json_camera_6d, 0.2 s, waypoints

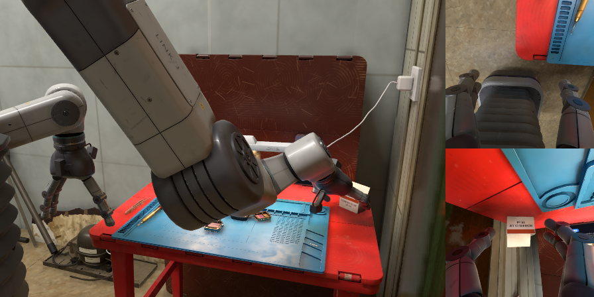R 301 123 922, 54 46 70, -71 -19 67, 81, tips 0 -50 146, 12 48 147, -12 49 146. L -305 140 796, 0 96 28, 96 8 -27, 126, tips 0 75 145, 12 -74 147, -12 -74 147. Camera 419, 0 -96 -28
{"right": {"position": [0.301, 0.123, 0.922], "rotation": [-0.444, 0.867, -0.226, -0.713, -0.189, 0.675], "gripper": 0.081, "thumb": [0.000, -0.050, 0.146], "index": [0.012, 0.048, 0.147], "middle": [-0.012, 0.049, 0.146]}, "left": {"position": [-0.305, 0.140, 0.796], "rotation": [0.284, -0.266, 0.921, 0.959, 0.081, -0.272], "gripper": 0.126, "thumb": [0.000, 0.075, 0.145], "index": [0.012, -0.074, 0.147], "middle": [-0.012, -0.074, 0.147]}}

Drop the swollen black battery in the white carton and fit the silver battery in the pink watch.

{"right": {"position": [0.276, 0.115, 0.884], "rotation": [-0.453, 0.864, -0.218, -0.704, -0.196, 0.683], "gripper": 0.082, "thumb": [0.000, -0.051, 0.146], "index": [0.012, 0.049, 0.147], "middle": [-0.012, 0.049, 0.146]}, "left": {"position": [-0.305, 0.140, 0.796], "rotation": [0.284, -0.271, 0.920, 0.959, 0.079, -0.273], "gripper": 0.126, "thumb": [0.000, 0.075, 0.145], "index": [0.012, -0.074, 0.147], "middle": [-0.012, -0.074, 0.147]}}
